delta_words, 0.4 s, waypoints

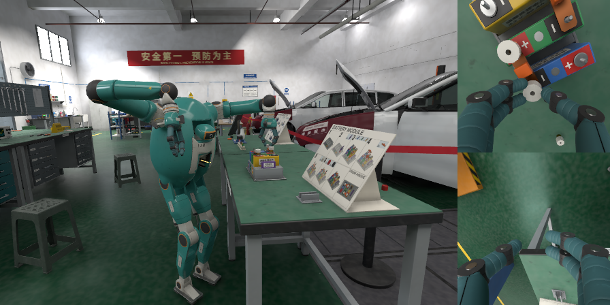R -200 173 921, 13 95 -29, 12 28 95, 31, tips 0 -25 146, 12 24 147, -12 24 147. L 218 229 1385, -1 100 0, -89 -1 45, 17, tips 0 18 145, 12 -16 147, -12 -17 146. Base. Camera 378, 0 19 98, 100 3 0

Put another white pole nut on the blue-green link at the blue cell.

R right 0 close 1t500500500i500500500m500501500 L right 2 up 1 away 1 cw 51 close 1t500501500i500499500m500499500 B500500500
